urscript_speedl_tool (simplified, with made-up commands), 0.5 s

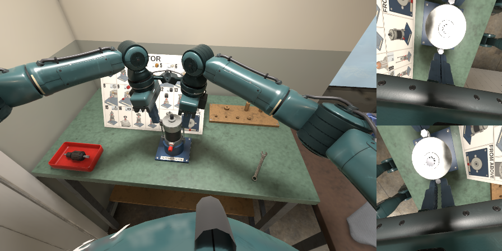R -7 395 401, -14 99 2, 17 0 99, 9. L -106 394 414, 14 99 -3, -16 -1 -99, 0. Base. Head 6 46. Camera 1398, 0 72 70, 100 0 0

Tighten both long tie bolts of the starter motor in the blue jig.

right: speedl(in_tool([0.000, -0.002, 0.000, -0.05, 0.01, 0.26]), a=5)
right: rq_move(244)
left: speedl(in_tool([0.000, -0.001, 0.000, -0.04, 0.00, 0.26]), a=5)
left: rq_move(244)
set_base([0.000, 0.000, 0.000])
set_head([0.00, 0.00])
